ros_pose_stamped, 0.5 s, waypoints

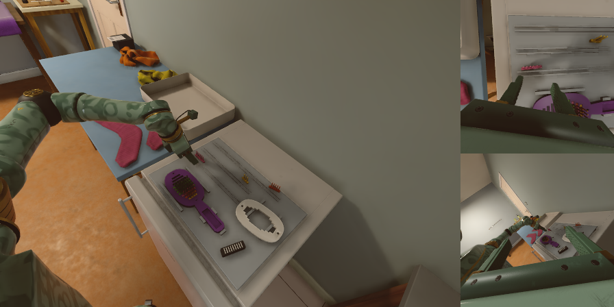R 384 -196 335, 31 95 -5, 87 -30 -39, 110. L 493 406 59, 41 -5 -91, -10 -99 1, 57. Camera 300 -51 613, 42 53 -74, 84 -54 10
right_pose: {position: {x: 0.3837, y: -0.1955, z: 0.3352}, orientation: {x: -0.659, y: -0.303, z: -0.466, w: 0.506}}
right_gripper: {position: 0.1100}
left_pose: {position: {x: 0.4935, y: 0.4064, z: 0.0588}, orientation: {x: 0.976, y: -0.048, z: 0.211, w: 0.016}}
left_gripper: {position: 0.0566}

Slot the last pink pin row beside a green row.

right_pose: {position: {x: 0.3839, y: -0.1951, z: 0.3353}, orientation: {x: -0.660, y: -0.303, z: -0.466, w: 0.506}}
left_pose: {position: {x: 0.5124, y: 0.4141, z: 0.0565}, orientation: {x: 0.973, y: 0.114, z: 0.201, w: -0.029}}
